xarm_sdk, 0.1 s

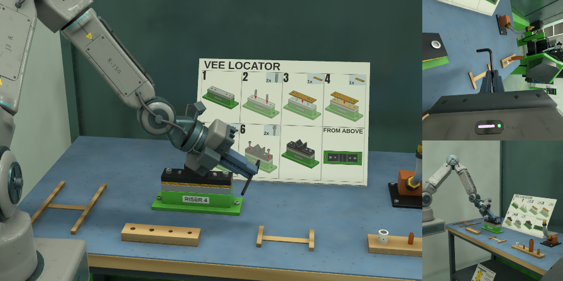R 391 -413 138, 11 -82 -57, -22 -58 79, 5. Base. Camera -792 -427 716, 92 7 -40, 7 -100 -1
arm.set_servo_cartesian([390.6, -413.1, 138.4, 125.9, -14.0, -2.3])
arm.set_gripper_position(39)
base.move(0.0, 0.0, 0.0)

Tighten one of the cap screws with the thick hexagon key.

arm.set_servo_cartesian([407.0, -398.6, 141.5, 122.7, -10.4, 16.9])
arm.set_gripper_position(1)
